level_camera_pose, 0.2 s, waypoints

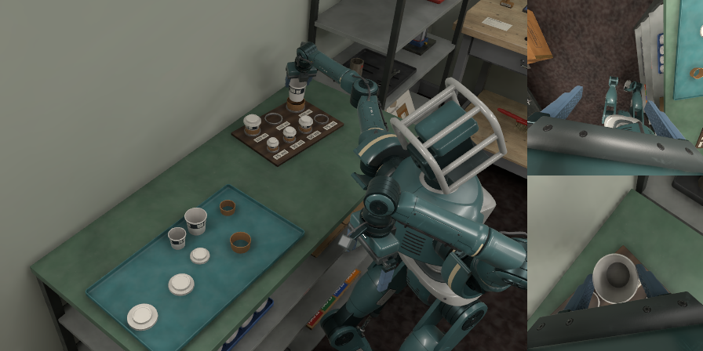R 163 1292 1956, -9 90 42, 98 0 21, 72. L 245 994 807, 0 100 0, -44 0 90, 110. Base. Camera 1422, 2 67 74, 100 -2 0
R541823739491590542598500521072 L561748452500600500456500590110 B500500500

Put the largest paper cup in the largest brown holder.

R541824739491590542598500521071
